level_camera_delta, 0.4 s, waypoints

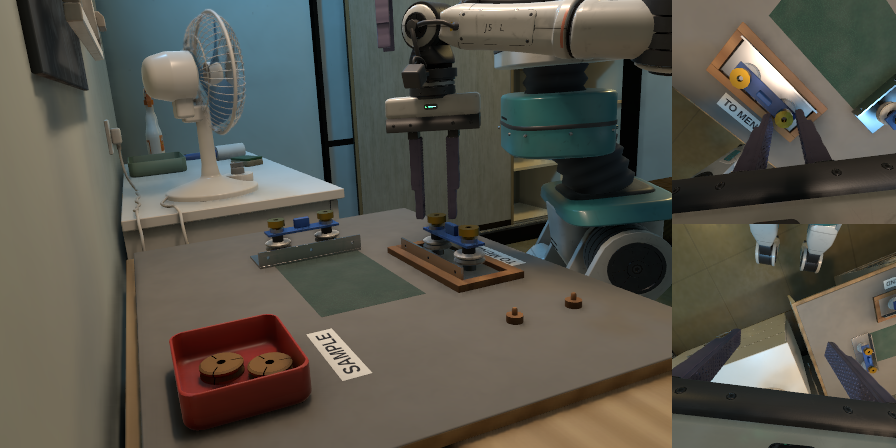R 111 -80 1179, 0 100 0, -16 0 -99, 128. L 135 187 786, 0 100 0, -96 0 29, 35. Base. Camera 273, -2 24 97, 100 8 0

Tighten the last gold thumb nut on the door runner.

R500500500 L500500501500403500500 B500500500
